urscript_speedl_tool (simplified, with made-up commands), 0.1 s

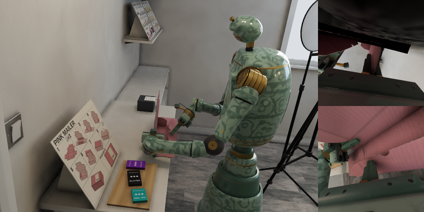R 123 710 1388, -62 68 -39, 6 53 84, 0. L 25 701 1357, 8 19 98, -100 0 9, 3. Base. Camera 1551, 3 37 93, 100 -7 0

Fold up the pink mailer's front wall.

right: speedl(in_tool([0.000, 0.000, 0.000, 0.00, 0.00, 0.00]), a=5)
right: rq_move(255)
left: speedl(in_tool([0.000, 0.000, 0.000, 0.00, 0.00, 0.00]), a=5)
left: rq_move(255)
set_base([0.000, 0.000, 0.00])
